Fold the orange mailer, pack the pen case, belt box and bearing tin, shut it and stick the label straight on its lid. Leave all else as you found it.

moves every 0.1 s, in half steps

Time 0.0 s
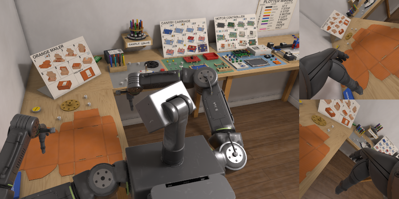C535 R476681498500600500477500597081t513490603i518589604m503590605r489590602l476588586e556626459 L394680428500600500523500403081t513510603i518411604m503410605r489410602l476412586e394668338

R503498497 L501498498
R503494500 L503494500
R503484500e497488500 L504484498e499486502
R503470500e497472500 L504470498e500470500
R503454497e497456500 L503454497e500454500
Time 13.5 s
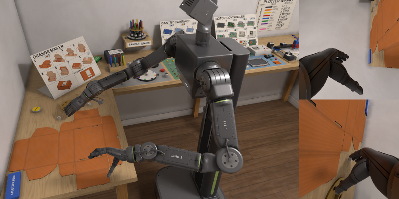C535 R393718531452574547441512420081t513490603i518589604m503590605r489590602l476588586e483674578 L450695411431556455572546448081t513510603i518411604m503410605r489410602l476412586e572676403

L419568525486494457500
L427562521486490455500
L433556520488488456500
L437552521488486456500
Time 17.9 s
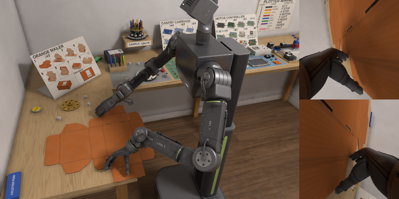C535 R434725540451574546441511420081t513490603i518588604m503590605r489590602l476588586e507684602 L464725431482574435592489462081t513510603i518410604m503410605r489410602l476412586e554680408

R485460509501498496500i504497501 L498460500500500498500i504505502
R470448513494490490500 L501450521511500499500
R455452516485480486500i498504499 L511462556527500500500i498498500
R448470518478474480500i497506498 L522482586538502503500i497497499
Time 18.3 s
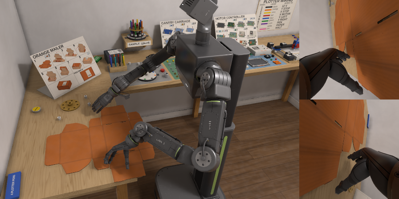C535 R428718541452579539448510415081t513490603i520584606m503590605r489590602l476588586e503680605 L465719436482579442592492461081t513510603i520413605m503410605r489410602l476412586e553679407

R446482519472470479500i497506498 L528498602544504505500i497497499
R446488519471470476500 L529504606544504505500
R446490519471470476500i499503499 L531508607547504503500
R444490519471470476500 L529508606547504503500e516526527
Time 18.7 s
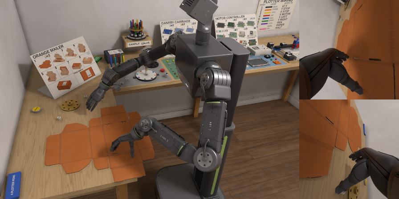C535 R419717544459590518465503406081t513489603i518588605m503590605r489590602l476588586e497671609 L469720455479591465591505459081t513511603i518411604m503410605r489410602l476412586e556683411

R444490519470470478500 L529508606547504503500e517528529
R444490519470470478500 L529508606547504503500e519530532
R444490517470470478500 L531510605546502505500e524532537
R444490517470470478500 L531510605546502505500e527532542
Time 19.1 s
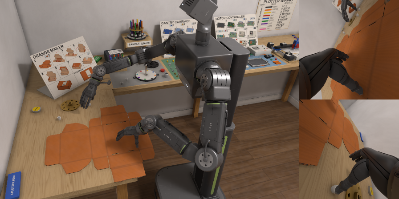C535 R409716547471596496481490402081t513489603i518589604m503590605r489590602l476588586e490667605 L474721474476597491590519461081t513511603i518411604m503410605r489410602l476412586e560688416

R445492515470468478500 L530510604546504505500e530532545
R461492509477476484500 L523508580536504503500
R481494503486486490500 L514504545
hold
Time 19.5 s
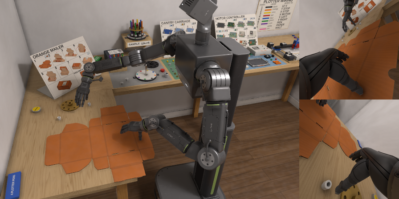C535 R402715548482596480493478403081t513489603i518589604m503590605r489590602l476588586e481664593 L477723487475596510589527463081t512511603i518411604m503410605r489410602l476412586e564693423

R502498500
hold
hold
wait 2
R502500499
